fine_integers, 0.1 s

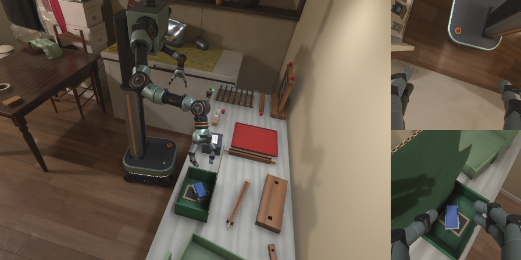R 471 -775 1073, 18 -54 -82, -88 -46 12, 55, tips 0 -37 146, 12 35 147, -12 35 147. L 180 321 799, -9 -10 -99, -98 -18 11, 126, tips 0 75 145, 12 -74 147, -12 -74 147. Base. Camera 452 -1456 1831, -3 76 -65, 99 11 8
47090,-77518,107287,23055,-13421,6234,5475,0,-3658,14566,1151,3538,14673,-1152,3517,14718,17992,32080,79948,23110,-19203,-77,12610,0,7514,14544,1151,-7408,14653,-1152,-7408,14653,0,0,0

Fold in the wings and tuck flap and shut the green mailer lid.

47040,-77464,108165,23058,-13425,6228,5480,0,-3656,14568,1152,3473,14694,-1151,3554,14722,18027,32070,80833,23104,-19194,-66,12610,0,7515,14544,1152,-7410,14652,-1152,-7410,14652,12,2,-2
